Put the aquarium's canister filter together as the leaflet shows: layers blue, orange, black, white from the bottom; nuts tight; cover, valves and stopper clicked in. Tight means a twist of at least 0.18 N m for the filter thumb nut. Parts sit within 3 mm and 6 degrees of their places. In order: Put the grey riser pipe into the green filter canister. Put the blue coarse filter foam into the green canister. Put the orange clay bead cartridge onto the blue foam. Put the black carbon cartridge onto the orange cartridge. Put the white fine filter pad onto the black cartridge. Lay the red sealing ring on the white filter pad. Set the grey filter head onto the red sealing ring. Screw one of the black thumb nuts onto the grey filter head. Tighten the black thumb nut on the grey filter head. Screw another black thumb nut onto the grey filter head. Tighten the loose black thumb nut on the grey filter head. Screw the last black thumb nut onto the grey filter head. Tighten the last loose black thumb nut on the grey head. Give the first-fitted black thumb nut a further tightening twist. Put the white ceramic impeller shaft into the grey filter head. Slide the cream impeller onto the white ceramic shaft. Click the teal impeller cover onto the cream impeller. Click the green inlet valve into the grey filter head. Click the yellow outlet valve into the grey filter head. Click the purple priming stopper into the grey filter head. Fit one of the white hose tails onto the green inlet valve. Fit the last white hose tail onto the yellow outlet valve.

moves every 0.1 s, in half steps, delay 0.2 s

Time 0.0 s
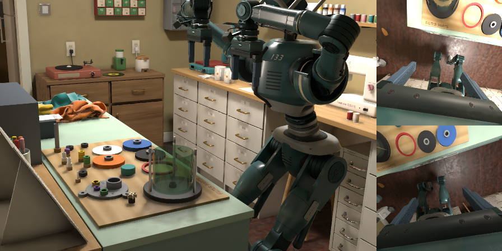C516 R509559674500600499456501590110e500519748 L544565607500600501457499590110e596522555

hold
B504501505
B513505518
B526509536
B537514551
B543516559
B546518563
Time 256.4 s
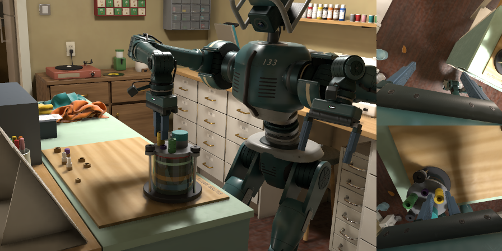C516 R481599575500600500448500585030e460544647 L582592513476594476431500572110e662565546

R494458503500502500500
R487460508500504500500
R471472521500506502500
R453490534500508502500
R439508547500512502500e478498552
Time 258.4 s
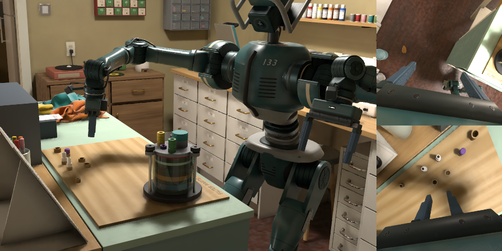C516 R418613622491600501490498599036e450552691 L582592513476594476431500572110e662566546

R424532557499514504503
R434530552499512504500
R450526539499510504500
R466524524498508502500
R484518511
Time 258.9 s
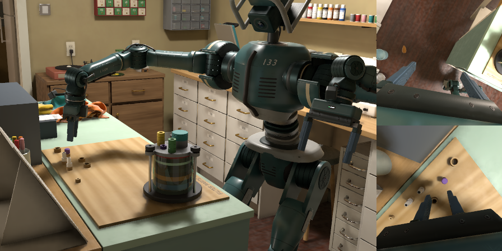C516 R395623639487599501505500600039e450558695 L582592513476594476431500572110e662565546

R494508503
hold
hold
R501516504502502502496
R501534506
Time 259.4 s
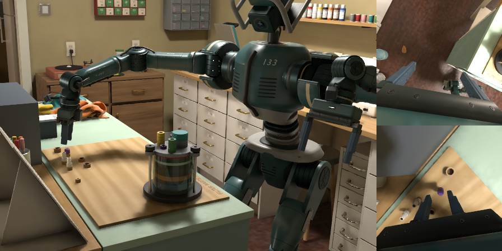C516 R392626641487599501507500600039e450559695 L582592513476594476431500572110e662565546

R500536502
R500528500
R502522500
R500514502
R500508502
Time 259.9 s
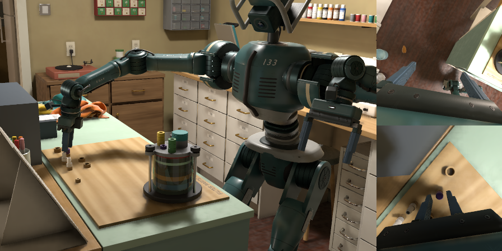C516 R392633642486599502508499600035e450562694 L582592513476594476431500572110e662565546

hold
hold
R500500500500500500473
hold
hold
hold
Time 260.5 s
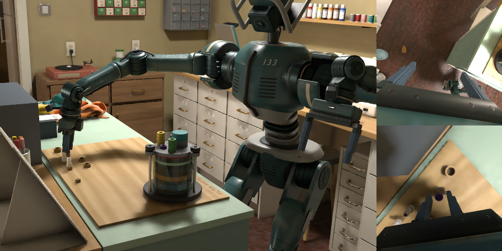C516 R392635642486599502508499600031e450563694 L582592513476594476431500572110e662565546

hold
hold
hold
hold
R500478498e499486504
R502454498e501478506
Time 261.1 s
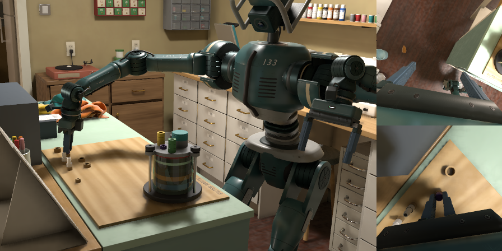C516 R392635642486599502508499600017e450563694 L582592513476594476431500572110e662565546

R511436490e504470510
R521430480
R540432463500500500500
R558438448
R569452440
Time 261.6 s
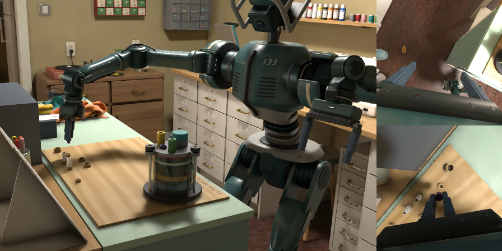C516 R398619637486599501508500600017e450555696 L582592513476594476431500572110e662565546

R576462433500500500500
R579468430
R580468432
R580470432e499478460
R578470432e502472453
